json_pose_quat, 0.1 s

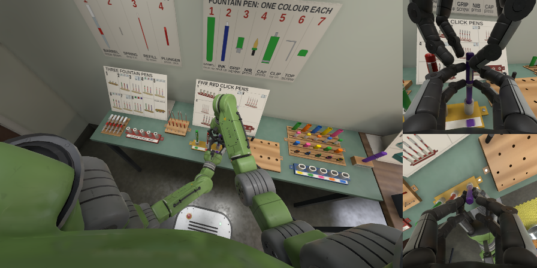R 507 14 150, 0 0 -100, -44 -90 0, 21, tips 18 -19 146, 18 19 146, -18 18 147, -18 -18 147. L 519 6 102, 99 -15 -2, -15 -99 0, 11, tips 19 13 146, 18 -14 146, -18 -14 146, -18 13 146. Base. Camera 99 15 840, 51 11 -86, 22 -98 0
{"right": {"position": [0.507, 0.014, 0.150], "rotation": [0.001, -0.974, 0.229, -0.001], "gripper": 0.021, "thumb": [0.018, -0.019, 0.146], "index": [0.018, 0.019, 0.146], "middle": [-0.018, 0.018, 0.147], "ring": [-0.018, -0.018, 0.147]}, "left": {"position": [0.519, 0.006, 0.102], "rotation": [0.054, 0.711, -0.054, 0.699], "gripper": 0.011, "thumb": [0.019, 0.013, 0.146], "index": [0.018, -0.014, 0.146], "middle": [-0.018, -0.014, 0.146], "ring": [-0.018, 0.013, 0.146]}, "base": [0.000, 0.000, 0.000]}

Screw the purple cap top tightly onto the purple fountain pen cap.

{"right": {"position": [0.506, 0.006, 0.150], "rotation": [0.001, -1.000, -0.005, 0.000], "thumb": [0.018, -0.018, 0.147], "index": [0.018, 0.018, 0.147], "middle": [-0.018, 0.019, 0.147], "ring": [-0.018, -0.018, 0.146]}, "left": {"gripper": 0.000, "thumb": [0.019, 0.007, 0.144], "index": [0.018, -0.004, 0.143], "middle": [-0.018, -0.006, 0.143], "ring": [-0.018, 0.004, 0.142]}}
